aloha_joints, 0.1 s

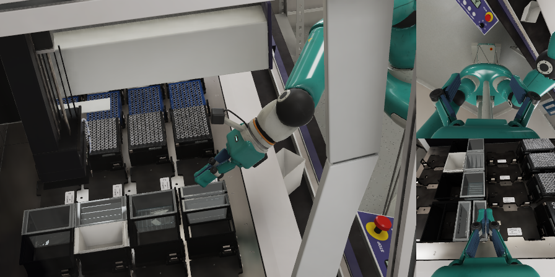R joints -9 66 38 -72 59 78, 790 -262 75, 57 -56 -61, -70 -71 0, 0. L joints -45 22 67 -14 105 43, 371 19 311, 0 0 -100, 0 -100 0, 96. Torso joints 534. Camera 1524 421 1014, -57 -51 -64, -61 79 -8
[-0.791, 0.378, 1.172, -0.252, 1.835, 0.754, 1.00, -0.158, 1.149, 0.660, -1.257, 1.023, 1.359, 0.00, 0.534]

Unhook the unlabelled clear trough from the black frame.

[-0.790, 0.379, 1.170, -0.252, 1.836, 0.753, 1.00, -0.157, 1.150, 0.662, -1.256, 1.022, 1.359, 0.17, 0.534]
